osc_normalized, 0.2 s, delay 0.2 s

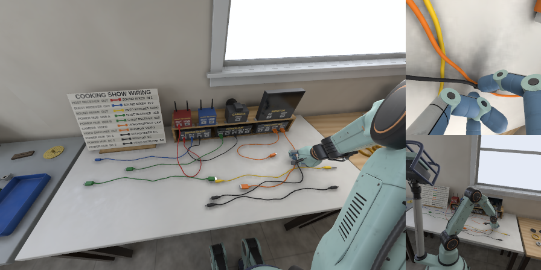R 390 -337 8, 38 -12 -92, 87 -28 40, 22, tips 0 27 100, 13 7 133, -13 8 133. Base. Head -8 45. Camera 61 199 596, 70 -10 -71, -14 -99 0

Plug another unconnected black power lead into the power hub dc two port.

[0.017, -0.006, -0.005, 0.000, 0.000, 0.000, 0.69, 0.000, 0.004, 0.009, 0.000, 0.000, 0.000, 0.000, 0.000, 0.000, 0.000, 0.000, 0.000, 0.000, 0.000]
